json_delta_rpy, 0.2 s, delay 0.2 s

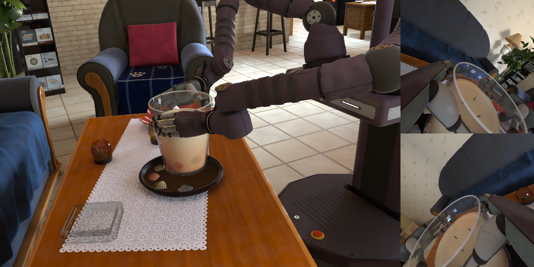R 605 -193 749, 35 89 -30, 93 -37 -2, 114, tips 4 -46 121, 15 138 120, 1 136 122, -15 131 123, -31 128 106. L 631 -117 749, -27 -92 -29, -96 28 1, 114, tips 5 45 122, 16 -139 120, 2 -136 122, -15 -131 123, -30 -128 106. Camera 1023 900 1169, -36 -84 -41, -91 41 -5

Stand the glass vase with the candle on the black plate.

{"right": {"position": {"x": 0.1, "y": -2.5, "z": -9.4}, "rotation": {"roll": 0.1, "pitch": 0.3, "yaw": -0.2}}, "left": {"position": {"x": 0.8, "y": -3.3, "z": -9.5}}}
